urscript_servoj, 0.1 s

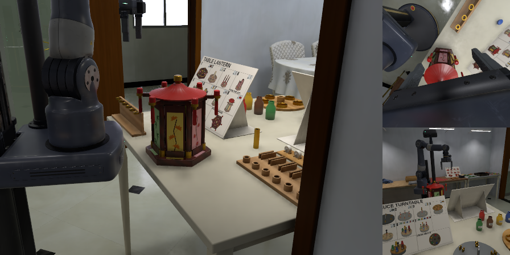R joints -65 11 85 1 83 86, 217 341 389, -1 1 -100, 36 93 1, 110. Torso joints 541. Base. Camera 216 -892 483, 16 93 -33, 99 -16 1
servoj([-1.1307, 0.1991, 1.4809, 0.0106, 1.4552, 1.4943])
rq_move(0)
set_torso([0.541])
set_base([0.000, 0.000, 0.0000])

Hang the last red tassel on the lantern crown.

servoj([-1.1583, 0.1903, 1.4801, 0.0150, 1.4660, 1.5213])
set_base([0.000, 0.000, 0.0001])
